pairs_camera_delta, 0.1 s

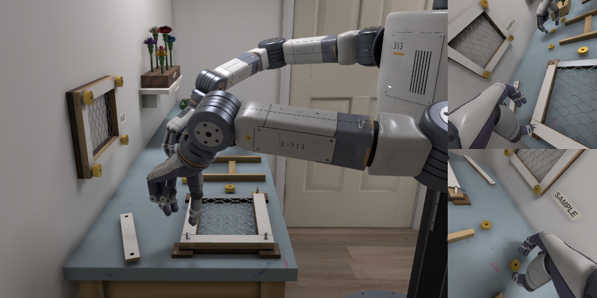R -120 15 1092, 1 95 32, -87 16 -46, 42, tips 15 18 124, 24 75 126, 7 76 126, -10 40 66, -22 39 60. L -78 117 684, 0 95 32, 74 21 -64, 44, tips 15 -17 124, 24 -76 125, 7 -76 125, -10 -40 66, -22 -40 59. Base. Camera 399, 0 -95 -32

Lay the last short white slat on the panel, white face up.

R: position x=+0 y=+0 z=+0 grip=+1 thumb thumb_x=+0 thumb_y=+0 thumb_z=+0 index index_x=+0 index_y=+0 index_z=+0 middle middle_x=+0 middle_y=+0 middle_z=+0 ring ring_x=+0 ring_y=+1 ring_z=-1 little little_x=+0 little_y=+0 little_z=+0 | L: position x=-30 y=-2 z=+7 rotation rx=-0.1 ry=-16.3 rz=-5.0 grip=+1 thumb thumb_x=+0 thumb_y=+1 thumb_z=+0 index index_x=+0 index_y=-1 index_z=+0 middle middle_x=+0 middle_y=+0 middle_z=+0 ring ring_x=+0 ring_y=+0 ring_z=+0 little little_x=+0 little_y=+0 little_z=+0 | base forward=+0 left=+0 turn_left=+0.0
